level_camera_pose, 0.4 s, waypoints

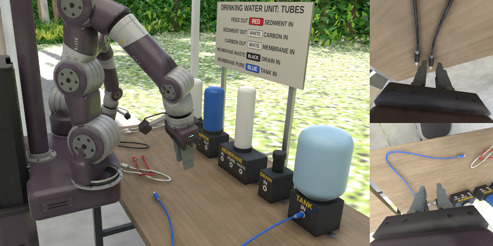R 7 384 839, 10 95 28, -48 -20 86, 28. L -373 589 1539, -29 96 5, -18 -1 -98, 25. Base. Camera 636, 1 32 95, 100 -2 0
R502596460510595528452480586028 L407647635471596505482499402025 B500500500

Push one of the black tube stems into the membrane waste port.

L406652635452588504492500400025
